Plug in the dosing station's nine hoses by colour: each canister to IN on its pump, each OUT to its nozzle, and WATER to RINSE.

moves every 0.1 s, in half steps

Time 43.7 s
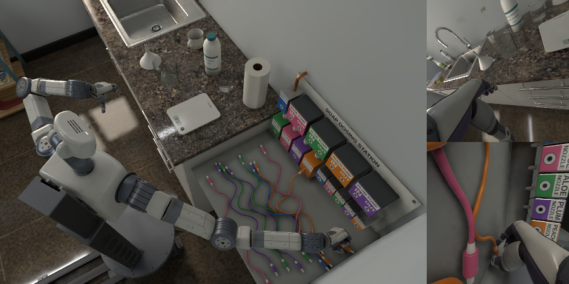C560 R621842316563565457556500583010t515529624i515566625m506543574r490540566l479539560e498812324 L368794473500600500454500411096t515512623i521394624m504394625r487393622l472396602e282775476

Rt501503500i501494500
R500502500t501503501i501494500
Rt500503500i501493499
Rt500499500i500496499
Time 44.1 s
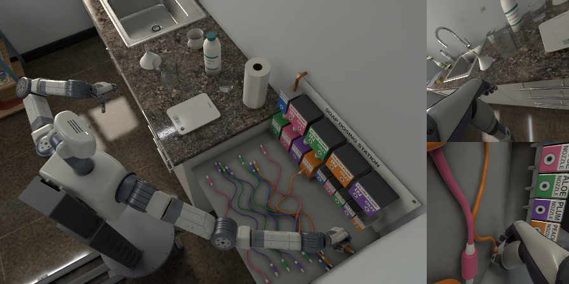C560 R621842317563565457556500583005t515532625i515561626m506543574r490540566l479539560e498812324 L368795473500600500454500411096t515512623i521394624m504394625r487393622l472396602e282775476

R500498500t501509497i502489496m500500499r500500499l500500499
R499476501501500501500t502519493i503481492m500500497r500500497l501500497
R491452508503498505500t503523491i504479491
R468444530507488519500t501515495i502487496m500500497r500500497
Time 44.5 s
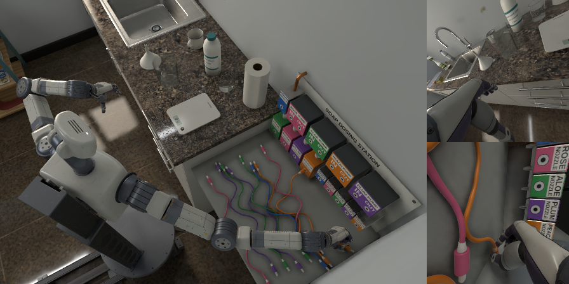C560 R620838317562566458556500583003t515533624i516558625m506544572r490540564l479539557e498811322 L368794473500600500454500411096t515512623i521394624m504394625r487393622l472396602e282775476

R445452555512476532500t501511497i502490497m500500497r500500497l501500497
R438458573516466536500t501512496i501488496m500500497
R441456581518460534500t502514495i502485494m500500497r500500497
R447448584519454527500t502517494i503483493m500500497r500500497l500500498
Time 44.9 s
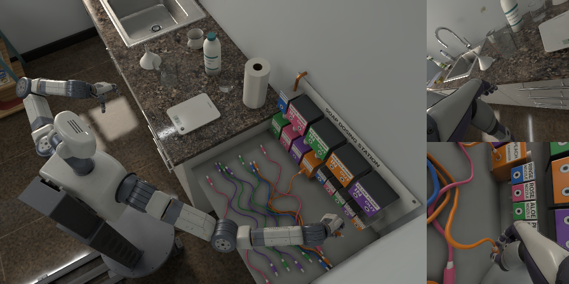C560 R609829331553582477537502593003t515533624i516559625m506544568r490540561l480539555e499807321 L368794473500600500454500411096t515512623i521394624m504394625r487393622l472396602e282775476

R451440585518450519500t503520493i504481492m500500497l500500498
R458432583516448509500t503523491i504479491m500500497r500501497l500501498
R462426581516446501500t503525490i503477490m500500497
R465422576512446492500t504525490l500501499
